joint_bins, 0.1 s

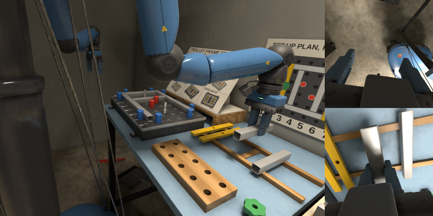R joints 44 5 98 0 -102 -20, 359 -488 98, 1 -1 -100, -41 -91 0, 25. L joints 35 13 94 0 -107 -35, 433 463 132, 0 0 -100, 0 -100 0, 94. Torso joints 832. Base. Camera -244 -519 331, 78 52 -34, 58 -81 9

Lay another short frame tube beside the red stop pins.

116 120 143 128 121 140 37 128 128 128 128 128 128 255 128 128 128 128
